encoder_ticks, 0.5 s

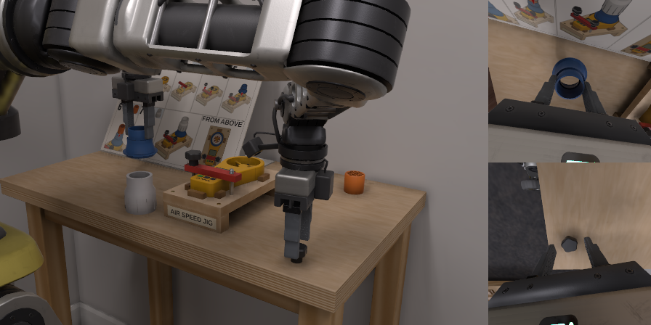R joints 68 93 -93 127 -104 70 -66, 282 -374 34, 0 1 -100, 98 22 0, 55. L joints 90 33 -97 98 -91 83 -114, 447 115 100, 0 0 -100, 0 -100 0, 49. Torso joints 414. Base. Camera -337 -677 369, 80 52 -30, 55 -84 1
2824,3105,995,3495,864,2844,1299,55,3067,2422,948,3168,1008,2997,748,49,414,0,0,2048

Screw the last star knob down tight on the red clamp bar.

2804,3092,980,3486,834,2818,1315,16,3067,2421,948,3167,1008,2997,748,39,414,0,0,2048
